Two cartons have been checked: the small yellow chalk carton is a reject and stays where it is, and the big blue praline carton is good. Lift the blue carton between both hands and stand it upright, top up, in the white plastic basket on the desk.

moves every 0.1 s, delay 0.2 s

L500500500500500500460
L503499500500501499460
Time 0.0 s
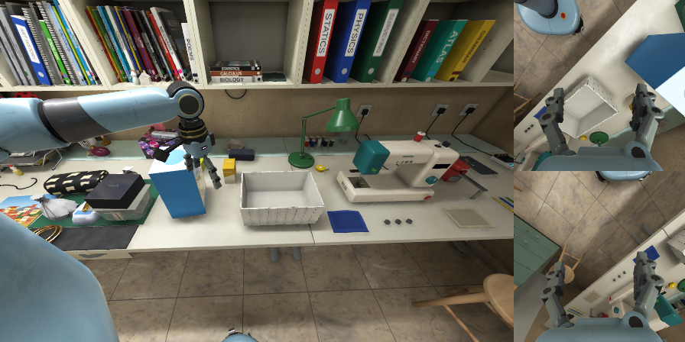C540 R617572270500600500427500569104e566542215 L458588347500600499427500568104e393526302 E543540

L508497501501503499460
L517494502503506497460
L526491504504509496467
L536487505505513495500
L544485506506517494500
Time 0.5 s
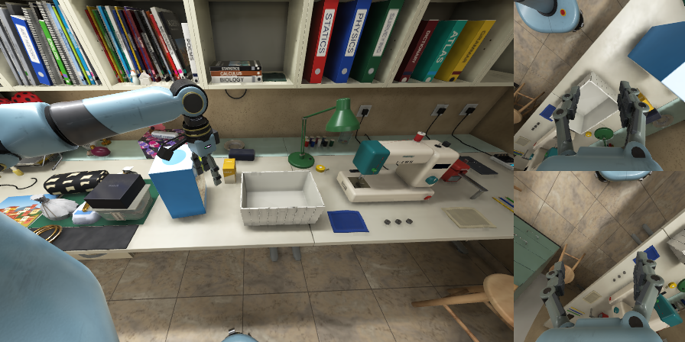C540 R617572270500600500427500569104e566542215 L462587347502600501430501572064e395529302 E543540

L551483507508519493500
L556481508509520492500
L557480508509521493500
L557480507509521494500
L556481507508519494500
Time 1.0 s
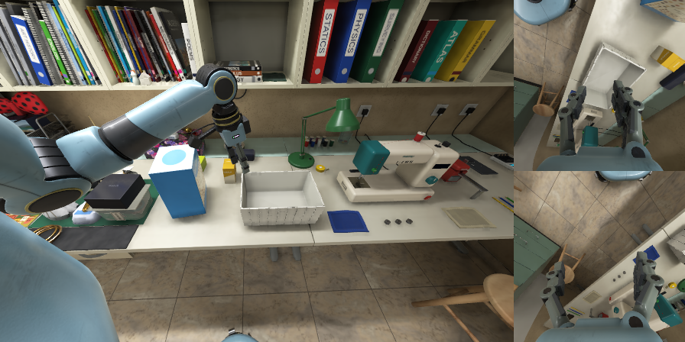C540 R617572270500600500427500569104e566542215 L489577352518598511459497591046e415543299 E543540

L553482506508517495500
L545485505507515496500
L537487504506512497500
L527490503504508498500
L518493501503504498500
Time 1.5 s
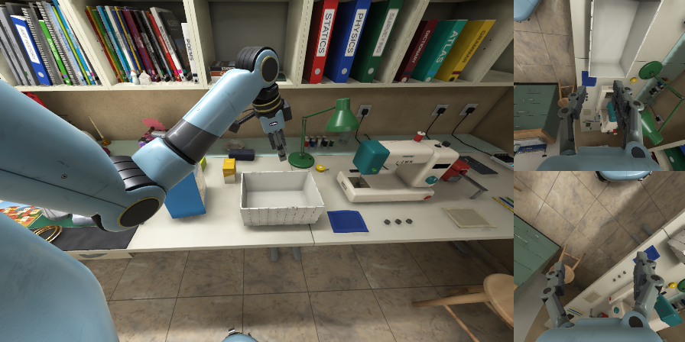C540 R617572270500600500427500569104e565542215 L516568355530594516490486599046e445549297 E543540

L510496500502502499500
hold
hold
hold
hold
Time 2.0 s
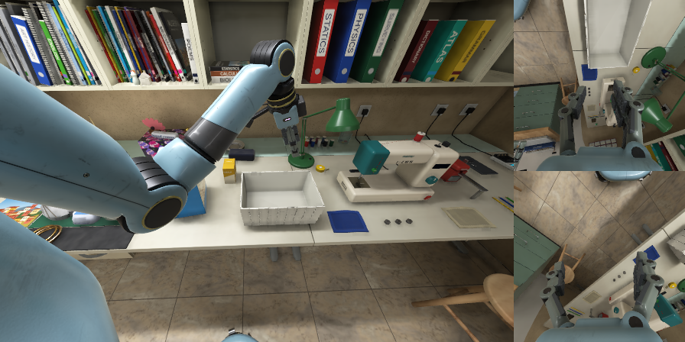C540 R617572270500600500427500569104e566542215 L524566355533593518496483598046e455549296 E543540

hold
R500502499 L500503500
R500507499e500507500 L500507500e499507500
R499512500e500514500 L500512499e499514501
R499516500e500519501 L499516499e499519501
R500519500e500520500 L500520500e499520500
R500524499e499521499 L500524500e499521499
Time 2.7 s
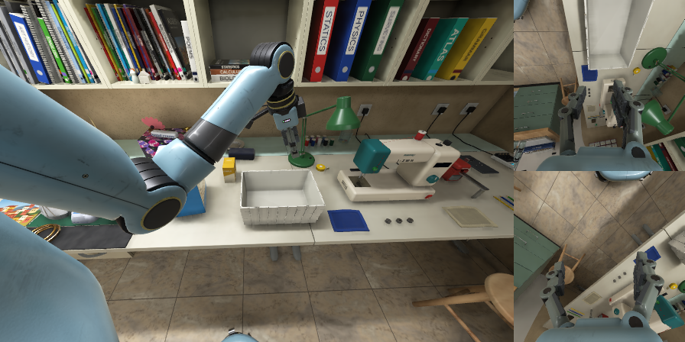C540 R617573270500600500427500569104e566542215 L524566355533593518496483598046e454549296 E543540

R500525499e499521499 L500525500e498521498
R500522500e499521500 L500522499e499521499
R500521500e500521500 L499521499e499521500
R499520500e500521500 L499519500e499521501
R499520500e500521500 L500520500e499521501
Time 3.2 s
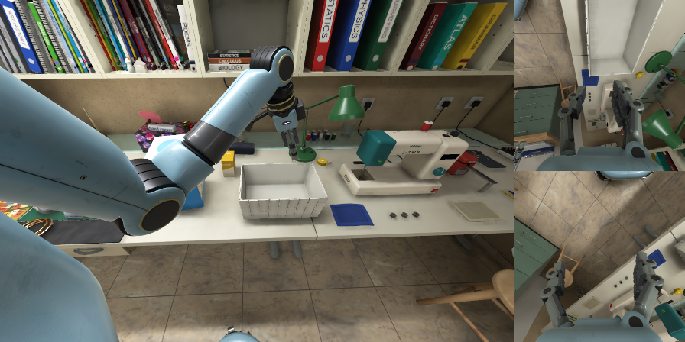C540 R617574270500600500427500569104e565543214 L524568356533593518496483598046e454551295 E543540

R500520500e500521500 L500520500e500521500
R500520500e500521500 L500520499e500521500
R500520499e500521500 L500520499e499521500
R500520500e500521500 L500520500e499521500
R500521500e500521500 L500521500e499521500
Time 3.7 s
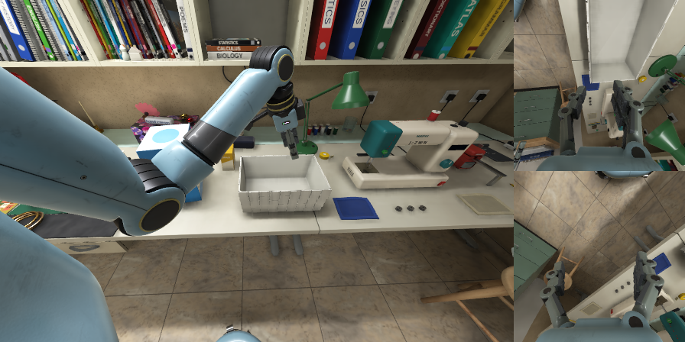C540 R617574270500600500427500569104e565543214 L524568355533593518496483598046e454551295 E543540

R500520500e500521500 L500520500e499521501
R500521500e500522500 L500521499e499521500
R500521500e500522500 L499521500e499521500
R500520499e500522500 L500520500e499521501
R500521500e500522500 L500520500e500521501
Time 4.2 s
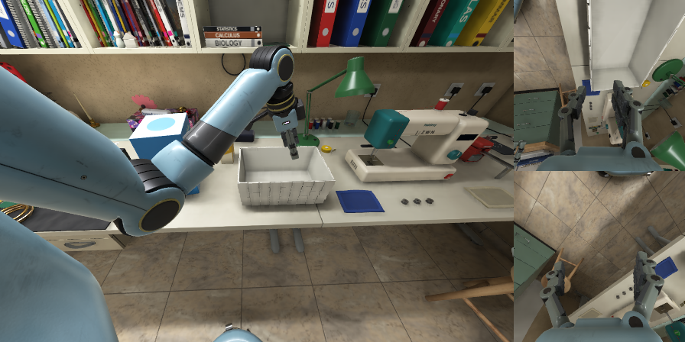C540 R617574270500600500427500569104e565542214 L524568355533593518496483598046e454550295 E543540

R500521500e500522500 L500520499e500521500
R499522499e500522500 L500521499e499521500
R499522499e500522500 L500520500e499521501
R499524499e500522500 L500520500e499521501
R499522499499500501500e500521500 L500519500e499521501
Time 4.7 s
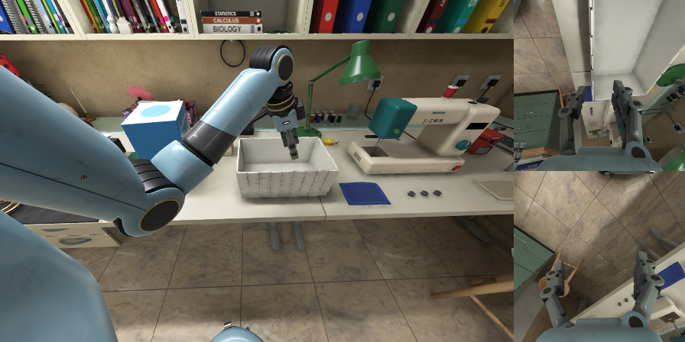C540 R617574270500600500427500569104e565543214 L523568355533593518496483598046e453550295 E543540

R499521499e501521501 L500518499e499521501
R499519499e501521501 L500516500e500521502
R499515499e501520501 L500512500e500518503
R500509500e501512501 L500507500e500512502
R500504500
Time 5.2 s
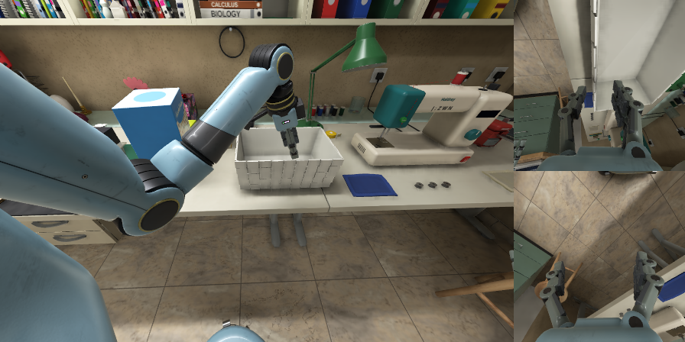C540 R616575269499600499427500569104e565543214 L523567355533593518496483598046e453550295 E543540

hold
hold
hold
R500500500 E499498
E489482
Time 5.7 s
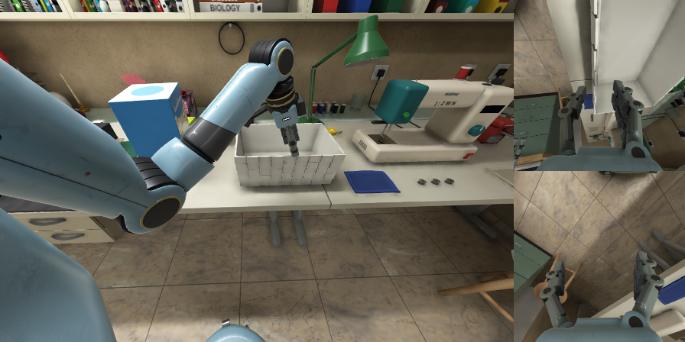C540 R616574269499600499427500569104e565543214 L523565355533593518496483598046e454549296 E543540

E474456
E461432
E457426
E467443
hold
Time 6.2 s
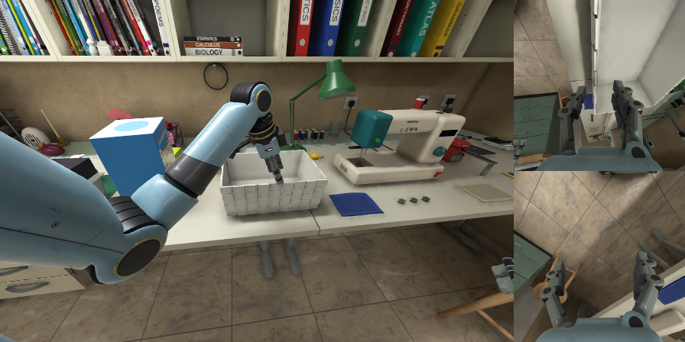C529 R611578280499600499420500560104e566547220 L510569355531593521485483597046e447553289 E537529

hold
hold
hold
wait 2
L500503499
L500507499
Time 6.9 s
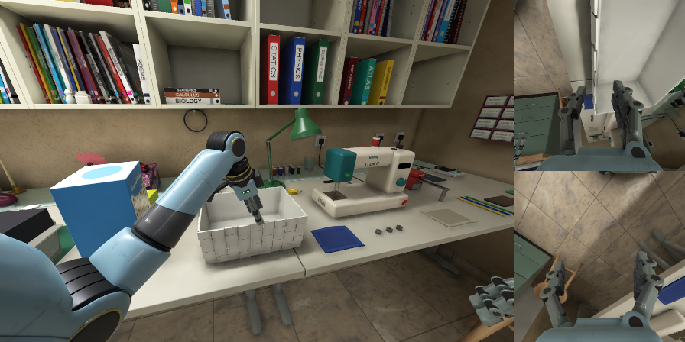C520 R606582290499600499415500553104e567550226 L498573355529593524476483596046e441557284 E532521

L500511498
L501515498
L501518498500501499500
L501519499
L501518500
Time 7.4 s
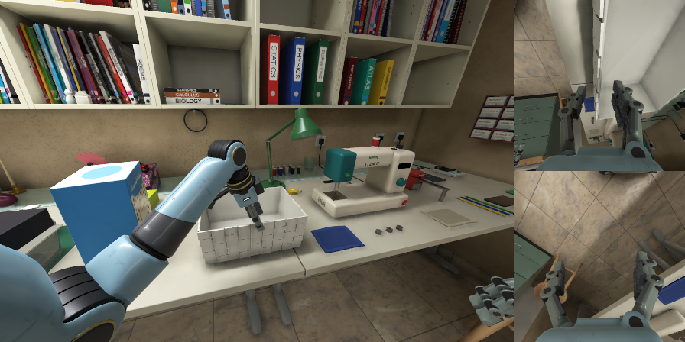C520 R606582290499600499415500553104e567550226 L498579355529593524477483596046e441558282 E532521

L502517500
L501514500
L501510501
L501507501
L501504500
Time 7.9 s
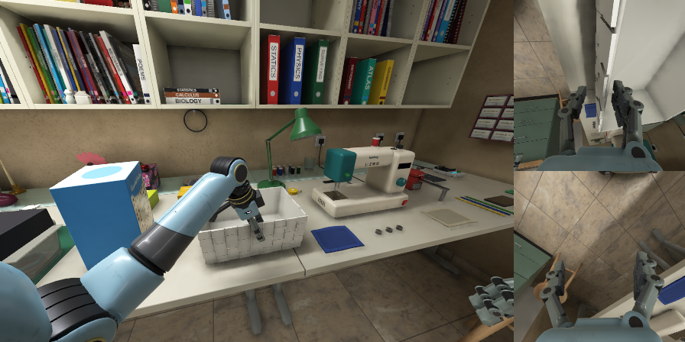C520 R606582290499600499415500553104e567550226 L499588355530593523477483596046e441559278 E532521

hold
hold
L500500500
hold
L500500500500500500460
L500499500500500500460
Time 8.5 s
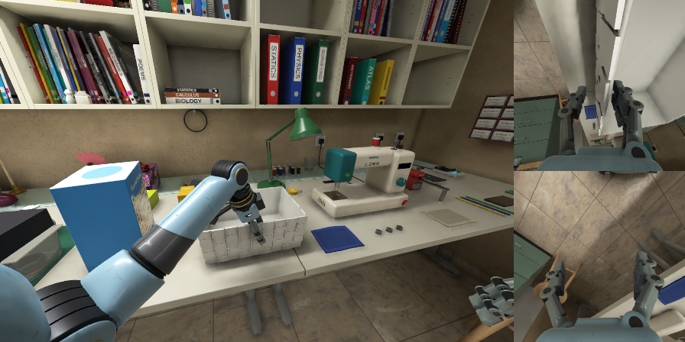C520 R606582290499600499415500553104e567550226 L499589355530592524477483596046e441559278 E532521

L500499499500500500460
L500500499500500500465
hold
hold
hold
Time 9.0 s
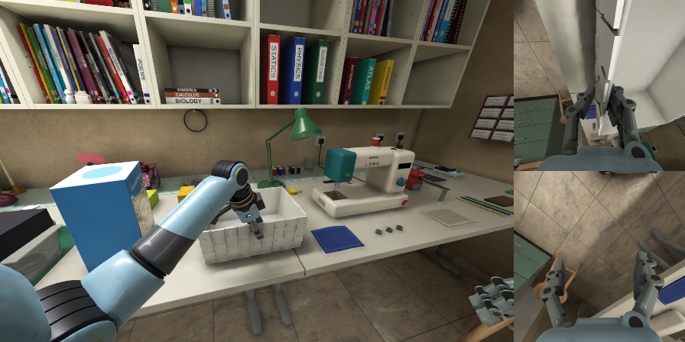C520 R606582290499600499415500553104e567550226 L499589355530592524477483596009e441559278 E532521

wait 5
L500499500
L500499502500502500500
L501499505500504500500
L501499509501506500500
L502499512501508500500
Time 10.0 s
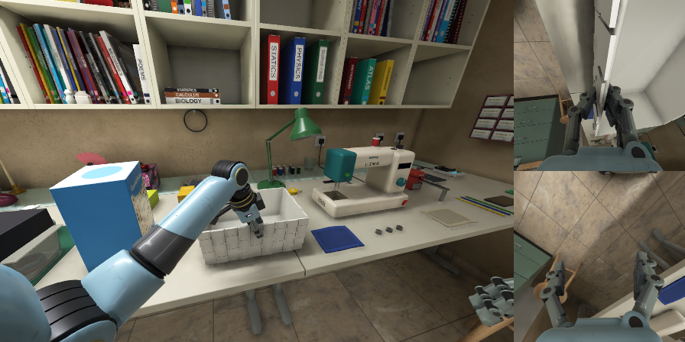C520 R606582290499600499415500553104e567550226 L499589355530592523477483596004e441559278 E532521

L503498516501510500500
L503498520501512500500
L504499524500515500500
L504499526500517501500
L504498528501517501500
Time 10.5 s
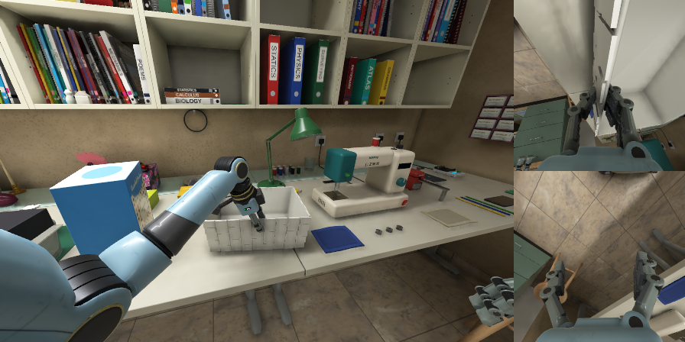C520 R606582290499600499415500553104e567550226 L501589363534592518494483598004e442556286 E532521

L504498530501517501500
L505498531501517500500
L505499531501516500500
L504499529501515500500
L504498526501513501500
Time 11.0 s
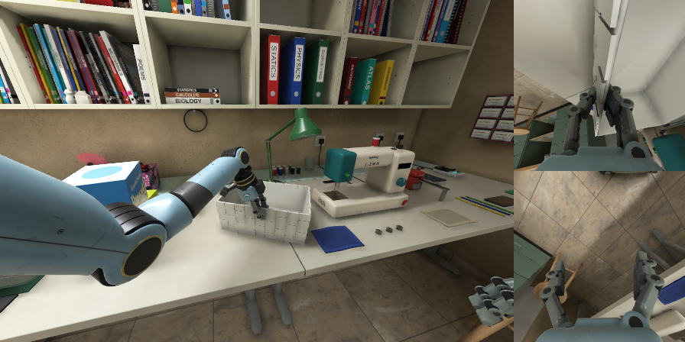C520 R606582290499600499415500553104e567550225 L503589376538592507523483596004e448545303 E532521

L503498522501510501500
L503499517501508501500
L502499512501506501500
L501499508501504500500
L500499504501502500500
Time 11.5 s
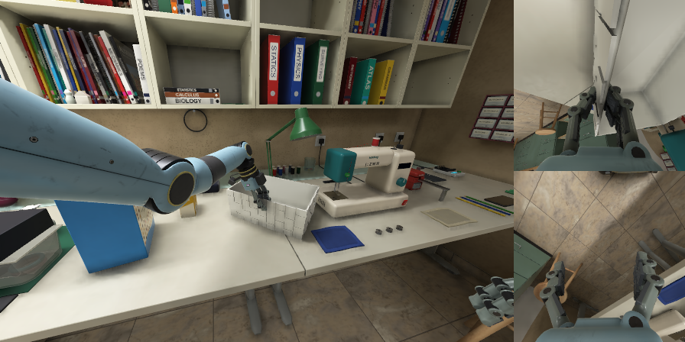C520 R606582290499600499415500553104e567550225 L506589391539592497547483587004e457527318 E532521

L500499501
hold
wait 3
L500498500
hold
hold
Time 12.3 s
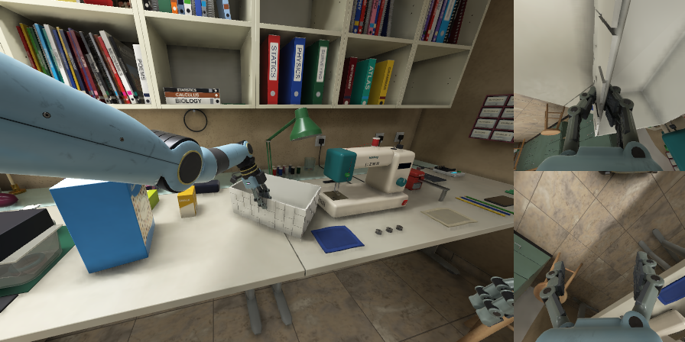C520 R606582290499600499415500553104e567550225 L506589393539592496550483585004e459521321 E532521

hold
L500499499501500501540
hold
L499499500
L499500500500501500500
hold
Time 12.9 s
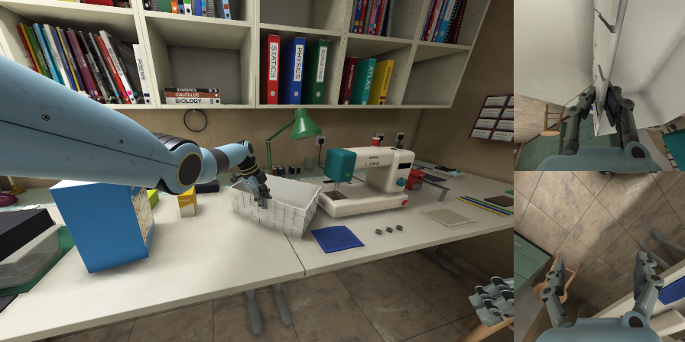C520 R606582290499600499415500553104e567550226 L506589393538592497550482585013e459522321 E532521

hold
hold
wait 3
R500497500 L500497500
R500491500e500491500 L500490500e500491500
R500482500e500482500 L500481500e500481500
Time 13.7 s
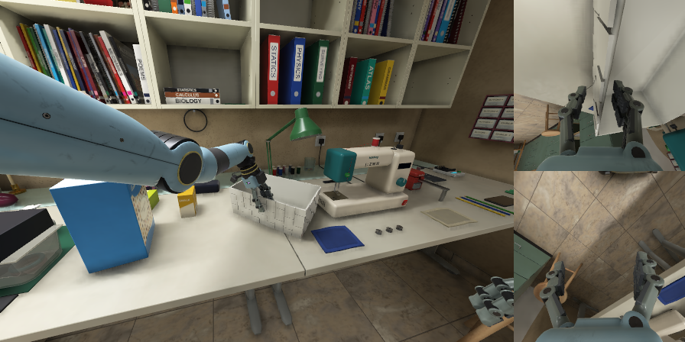C520 R606582290499600499415500553104e567550226 L506589393538592496551482584046e459521321 E532521

R500475499e500477500 L500474499e500476500
R499474499e500477501 L500474499e499477499
R500477500e500478500 L500477499e500478500
R500479500e500479500 L500479500e500477500
R500480499e500479500 L500481499e500477500
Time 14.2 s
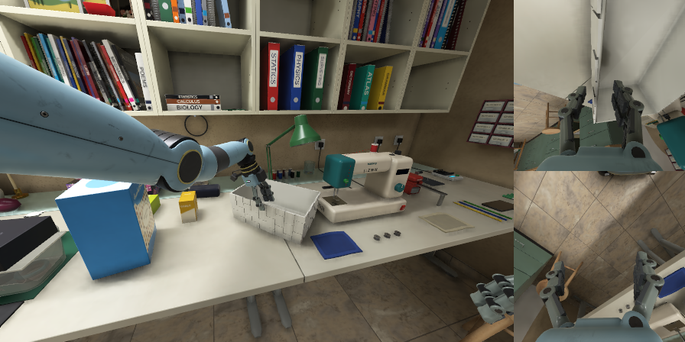C520 R606580290499600499415500553104e567550226 L506587394538592497551482584046e459521321 E532521

R500484499e499480499 L500484499e501475501
R500491499e499484498 L499491499e502476502
hold
hold
hold
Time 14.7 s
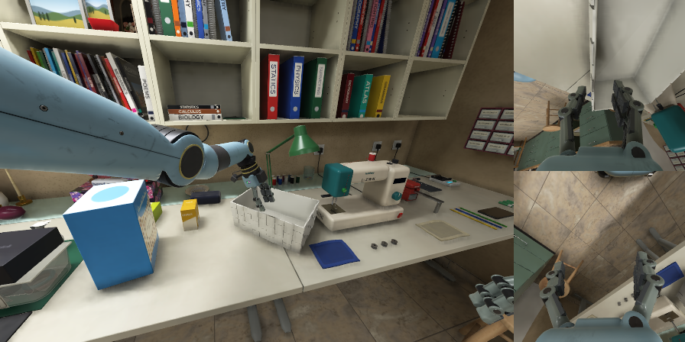C520 R606582290499600499415500553104e567550226 L506589394538592497551482584046e460518322 E532521

hold
R499499500500500500460 L500499500500500500540
R498500501500500501460 L498501501502500500540
R497500503501500502460 L496504503505500500540
R495501505502499502466 L492508504508501500540
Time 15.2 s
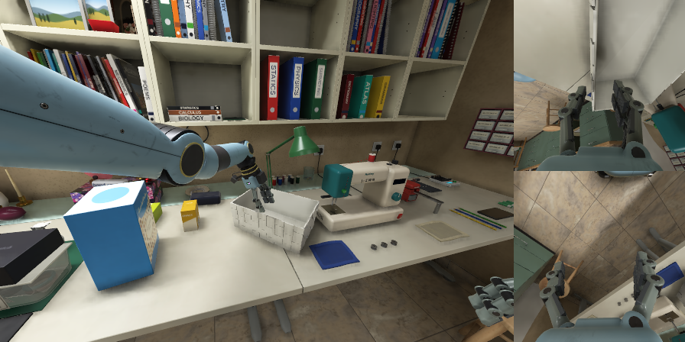C520 R606582290499600499415500553103e567550226 L506589394538592496551483584046e460518322 E532521

R493501506503499503500 L490510506512501500539
R491502508504499504500 L485513506517502500500
R490503510504498505500 L481515506522502500500
R486503511504498507500 L478516503525502501500
R484502512505498508500 L476515500527502501500
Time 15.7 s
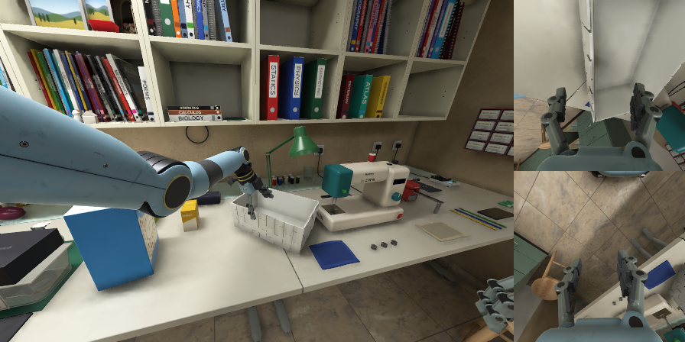C520 R604583292495600502415494552060e567550226 L503593396538592510552470580099e453532315 E532521

R483502514506498509500 L474513494528502501500
R481503515507498510500 L471511489529503501500
R479502516507498511500 L469509484529504501500
R478502517507498512500 L467508479528504501500
R477501517508498512500 L465507474526504502500
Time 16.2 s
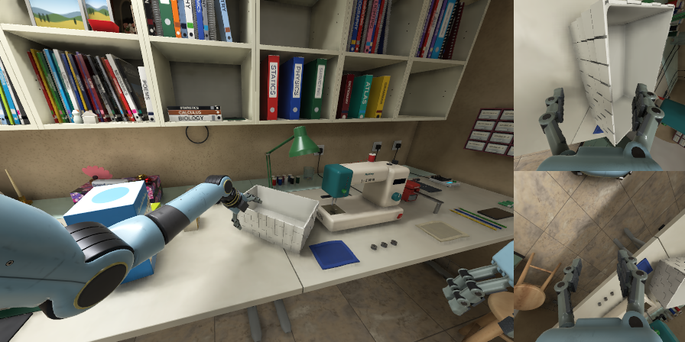C520 R596585299481598511415478547060e567549227 L490601396537579549556438556104e434552292 E532521

R476500516507497513500 L464506470525505503500
R476499514507497513500 L463505466524507503500
R477498514507498513500 L462505463522508504500
R477498512506498514500 L459503461521508504500
R477497512506497514500 L458503459519509505500
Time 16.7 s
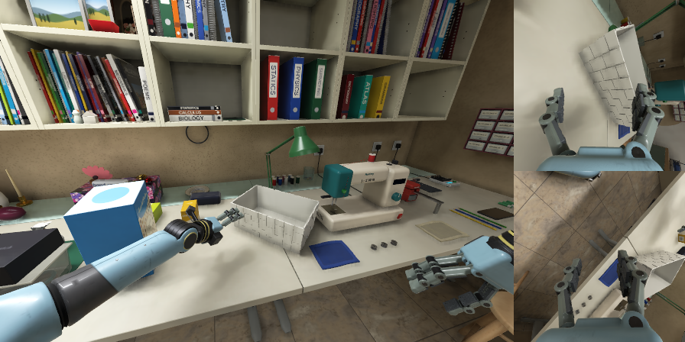C520 R582586309457587522421451538060e566548229 L470605381542546578562423512104e411557268 E532521

R478496511506497513500 L458502457517510505500
R479495510505498513500 L458502457515511505500
R479495509505498514500 L457502457513512506500
R479495510505498514500 L456501457512512507500
R480495509505498514500 L456499458510512507500
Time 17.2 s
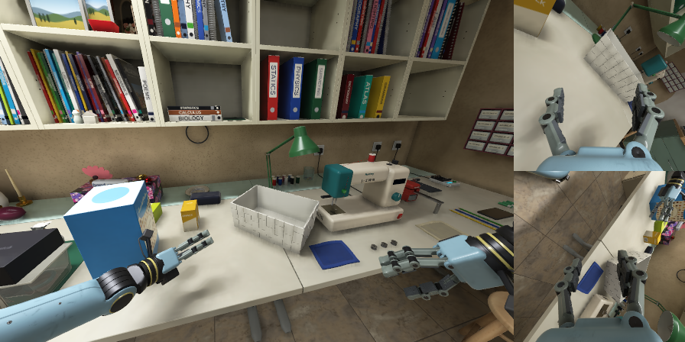C520 R571584315437573527433432529060e567547231 L450606361552524582567429479104e390549252 E532521

R481494509506498514500 L455498459509512507500
R482494509506498514500 L454497460508512507500
R481493508505498513500 L452496461507512507500
R481493508505499513500 L451493465506513508500
R481493509505500513500 L449490468505514510500
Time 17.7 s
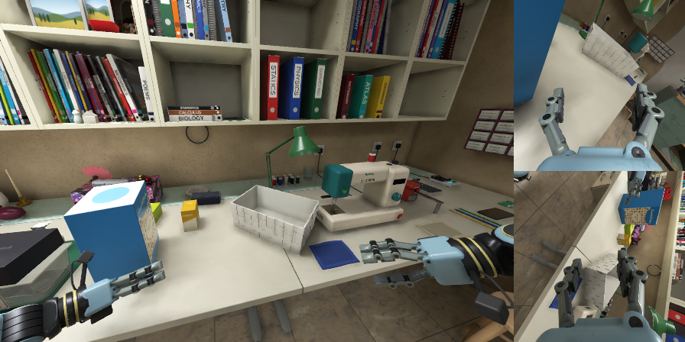C520 R559581321418549530455413518060e567544234 L425605336568517571567445449104e373533248 E532521

R482493508505500513500 L448488474505515511500
R483492507505499512500 L447486480505516512500
R485493506505500510500 L447484488505516514500
R487494506504500509500 L448484496505517516500
R488495505503500508500 L452485506505516517500
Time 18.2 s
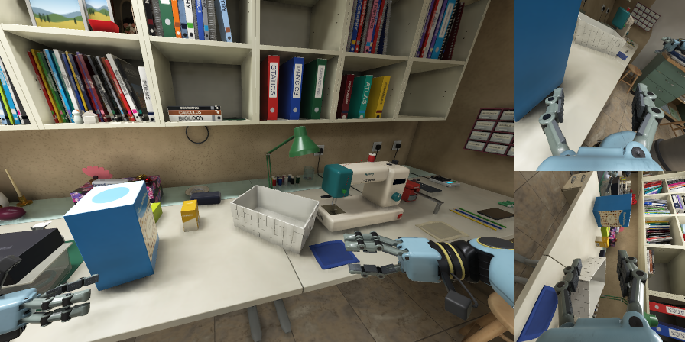C520 R549577325409525532477403509060e566541238 L398600320581526553559463428104e362515254 E532521

R490495505503500507500 L458487513505515517500
R491497503503500505500 L467491516505513516500
R493497502502500504500 L475493517505510514500
R495497502501500503500 L484496515504506510500
R496498501501500502500 L490498511502503507500
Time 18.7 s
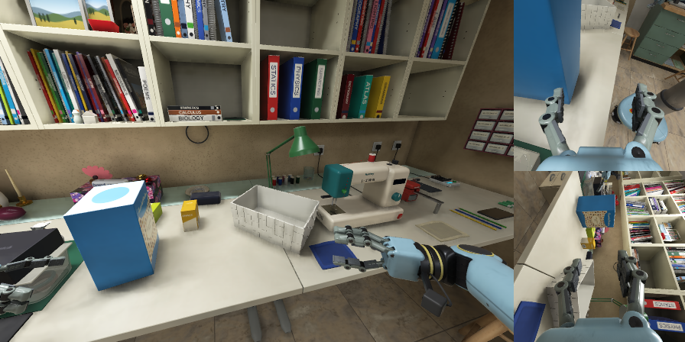C520 R543575328406511533490401503060e566539242 L376593322583545533544483412104e359503268 E532521

R498499500 L495500506
R499499499500500501500
R500499500
L500499500
hold
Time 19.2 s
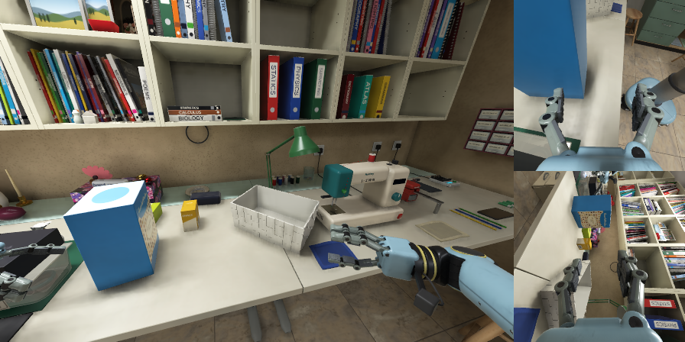C520 R541574329406506533494400501060e565538243 L370592327579555528538492408104e360501273 E532521

hold
L499500503501501502500
L498501508502502504500
L498502515504502507500
L497503521506502510500
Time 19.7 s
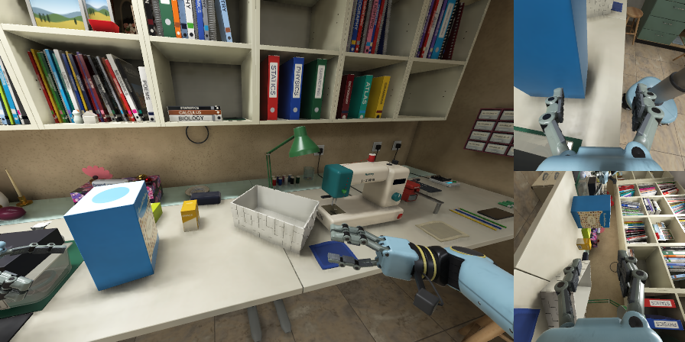C520 R541574329406506533494400502060e565537243 L369592329578556528538494408104e360500273 E532521

L495506527509502514500
L494509532511501517500
L493512535513500518500
L493514535514499518500
L494514532514498516500
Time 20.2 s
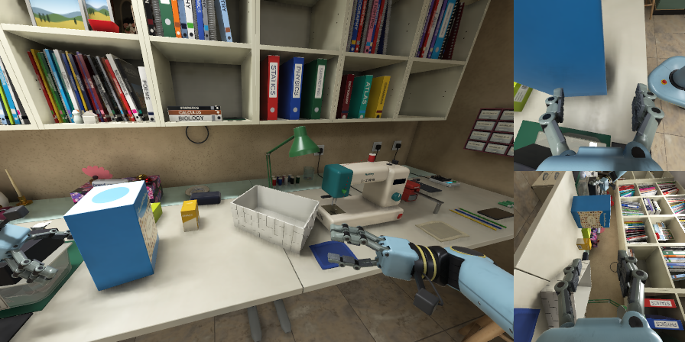C520 R541574329406506533494400502060e565537243 L368595340567567533534513407104e361497278 E532521

L496513528512499514500
L499510525509500511500
L504507523507503508500
L509504522505507505500
L515502521502510502500
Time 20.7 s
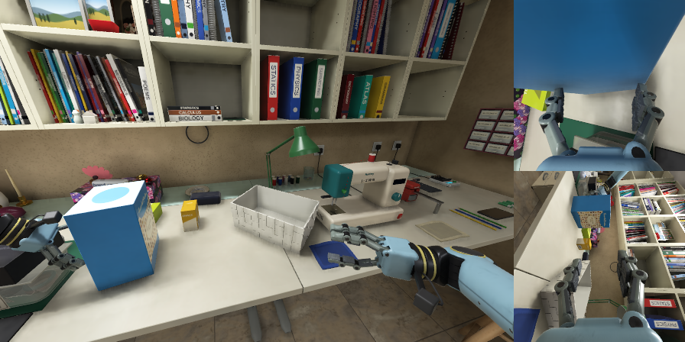C520 R541574329406506533494400502060e565537243 L366602358547573550525543413104e362503278 E532521

L519501522500513501500
L523500523499515500500
L526500521499514500500
L529501518500513500500
L531500515500511500500
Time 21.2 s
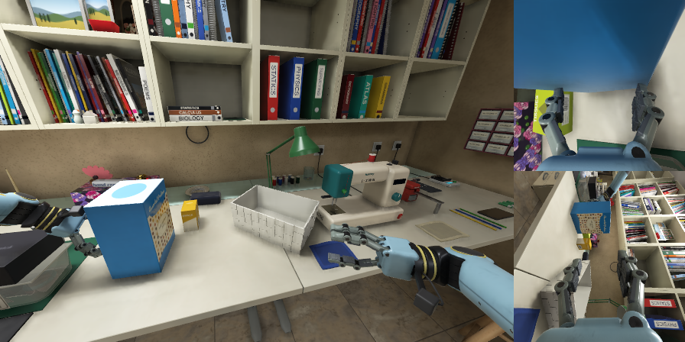C520 R541574329406506534494400502060e565537243 L374603370555573541504546411104e372518284 E532521

L534500513499510500500
L535500511499510500500
L535501509500509500500
L536501506500508500500
L536500504500507500500
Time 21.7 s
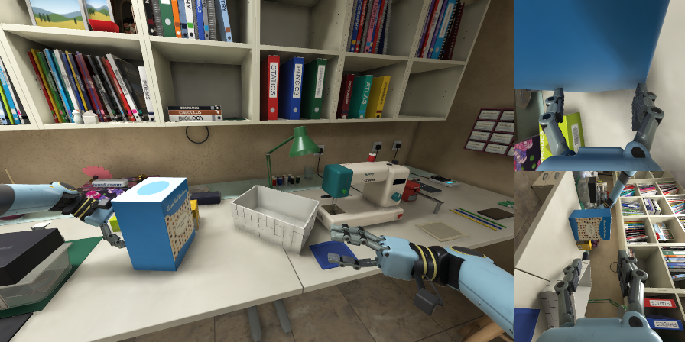C520 R541574329406506533494400502060e565537243 L391603378562573529487546412104e384524296 E532521

L537500502499506500500
L537499501500506500500
L536499499500506500500
L536500498500505499500
L535500498500505499500
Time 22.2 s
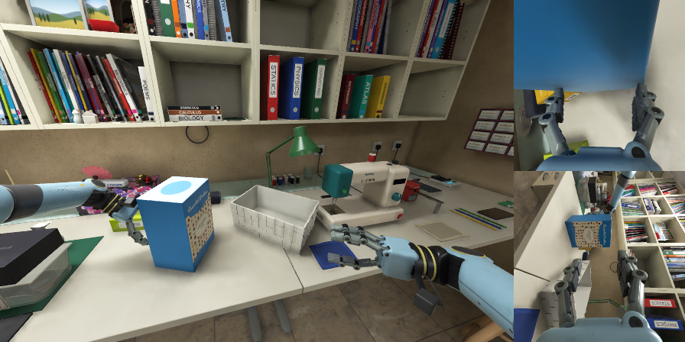C520 R541574329406506533494400502060e565537243 L409603380564573522477546414104e387528296 E532521

L535500497500504500500
L536500496500504500500
L536499495500504500500
L535499495500503500500
L534500494500503500500
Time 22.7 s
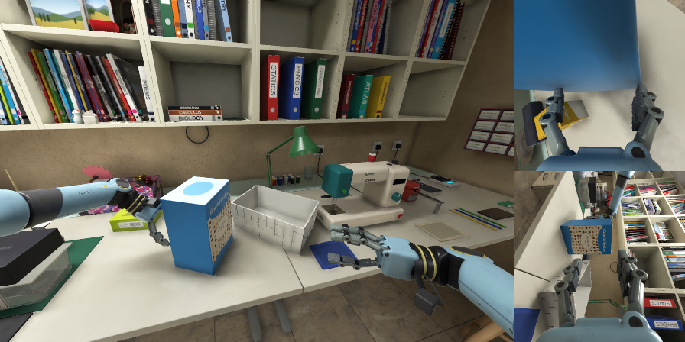C520 R541574329406506533494400502060e565537243 L428603378566573517471546416104e390532294 E532521

L535500494500503500500
L535500494500503500500
L535500493500503500500
L534499492500503500500
L534499492500503500500
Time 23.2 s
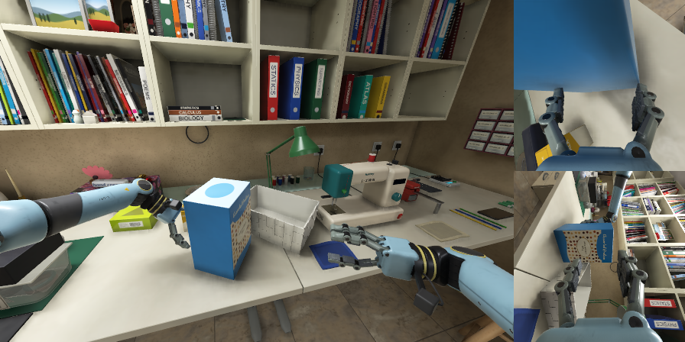C520 R541574329406506533494400502060e565537243 L445603376567573514467546418104e395538292 E532521

L534499492500503500500
L534500491500503500500
L534501490499503500500
L534501490499504500500
L534500490500504500500
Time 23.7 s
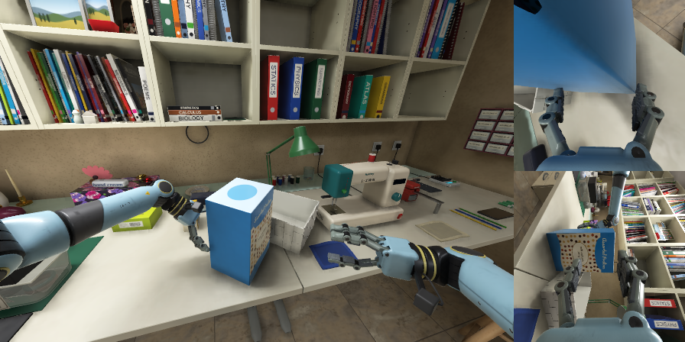C520 R541574329406506533494400502060e565537243 L464603371567573511463546419104e402544291 E532521

L535501489500504500500
L534501489500504501500
L533500490
L531500490500503500500
L527501491499504500500
